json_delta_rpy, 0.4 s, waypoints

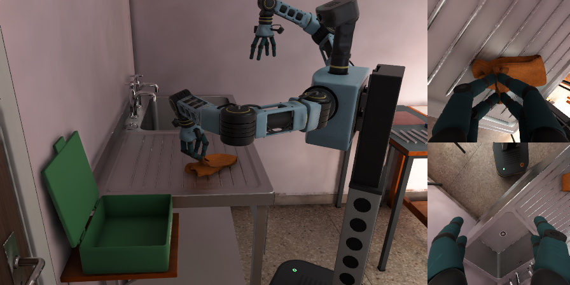R 428 -261 410, 0 1 -100, 19 98 1, 112, tips 19 -66 131, 19 66 131, -19 66 131, -19 -66 131. L 456 272 129, -10 -27 -96, -29 -91 29, 0, tips 20 5 131, 19 -10 132, -19 -5 131, -19 8 132. Base. Camera -149 1273 683, 43 -81 -40, -88 -48 1

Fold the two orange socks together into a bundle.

{"right": {"position": {"x": 0.0, "y": 0.0, "z": -0.1}, "thumb": {"thumb_x": 0.0, "thumb_y": 0.1, "thumb_z": 0.0}, "index": {"index_x": 0.0, "index_y": -0.1, "index_z": 0.0}, "middle": {"middle_x": 0.0, "middle_y": -0.1, "middle_z": 0.0}, "ring": {"ring_x": 0.0, "ring_y": 0.1, "ring_z": 0.0}}, "left": {"position": {"x": -2.0, "y": 19.4, "z": -31.6}, "rotation": {"roll": -2.7, "pitch": 0.4, "yaw": -1.7}, "thumb": {"thumb_x": -1.0, "thumb_y": -23.6, "thumb_z": -15.3}, "index": {"index_x": 0.0, "index_y": 35.7, "index_z": -23.9}, "middle": {"middle_x": 0.0, "middle_y": 31.7, "middle_z": -23.5}, "ring": {"ring_x": 0.0, "ring_y": -36.2, "ring_z": -26.4}}, "base": {"forward": 0.1, "left": -0.1, "turn_left": 0.0}}
